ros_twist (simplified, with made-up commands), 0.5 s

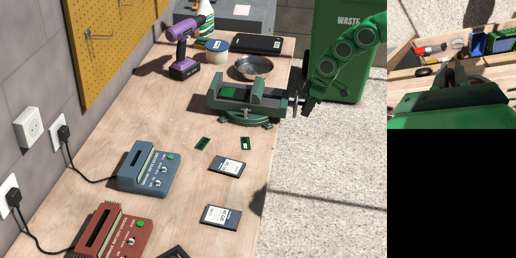R 697 -106 8, 24 11 -96, -43 90 -1, 19. Camera 102 1218 984, 52 -61 -60, -77 -64 -1

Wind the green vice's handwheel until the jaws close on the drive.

twist: {linear: {x: -0.059, y: 0.131, z: 0.006}, angular: {x: 0.00, y: 0.01, z: 0.00}}
gripper: {position: 0.016}
